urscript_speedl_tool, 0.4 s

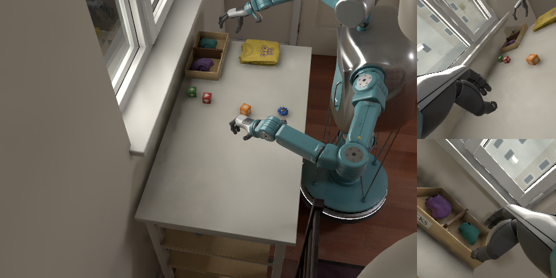R 29 1288 1792, -34 94 5, -93 -34 14, 66, tips 15 6 124, 21 87 125, 4 88 126. L 54 1261 1073, -18 97 19, 68 26 -69, 27, tips 15 -26 124, 21 -68 125, 4 -68 125. Base. Camera 1423, -4 77 64, 100 6 0

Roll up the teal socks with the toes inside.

halt
